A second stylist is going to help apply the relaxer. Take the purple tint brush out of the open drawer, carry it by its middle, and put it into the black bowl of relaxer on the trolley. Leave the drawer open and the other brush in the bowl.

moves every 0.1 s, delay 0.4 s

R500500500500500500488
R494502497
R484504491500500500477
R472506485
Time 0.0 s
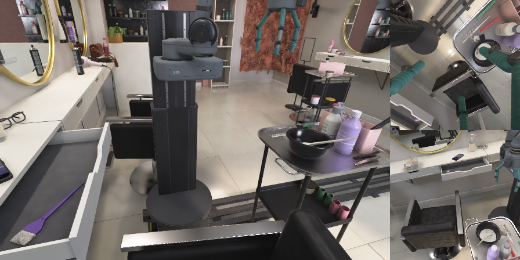C527 R575520454501600500597499526128e517433463

R463508480500499500478
R458509477500498500500
R455510475500498500484
R453511475500497501500
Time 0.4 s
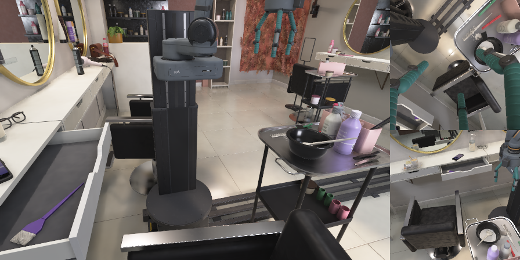C527 R569521450501600500597499526107e512433462

R453511475500497501480
R453511475500496501500
R453511474500496501484
R454511474500495501500e474500492
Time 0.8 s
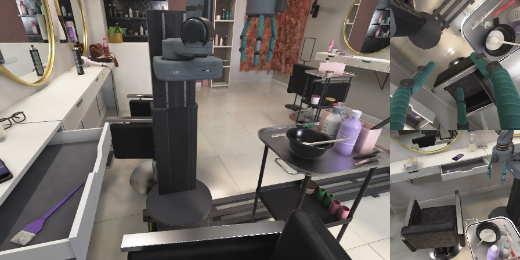C527 R550526439502600500596498529083e497433460

R453511474500495501481e472499487
R452511474500494501500e473499487
R453511475500494500487e477499490
R454511475500495500500
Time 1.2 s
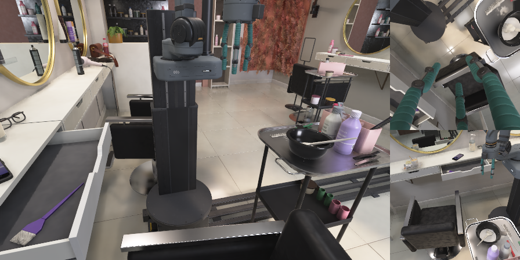C527 R530531427501600500593499536060e485433458

R454511475500495500500
R453511474499495501500
R453511474499495501500
R454511474499494500500
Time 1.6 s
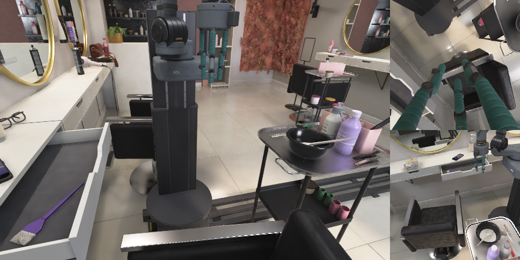C527 R510536415501600501590499544041e476433452

R454511475499494500500
R454511475499495501500
R453511474499495501500
R454511474499494501500
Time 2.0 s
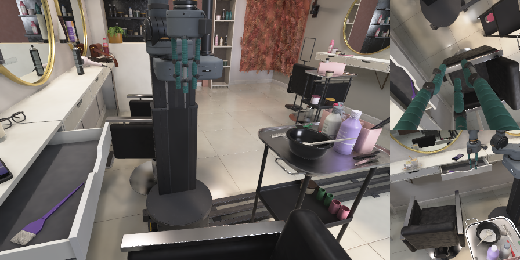C527 R490541403501600501586498551041e470434446

R454511474499494501500
R454511474499495501500
R453511474499495501500
R453511473499494501500
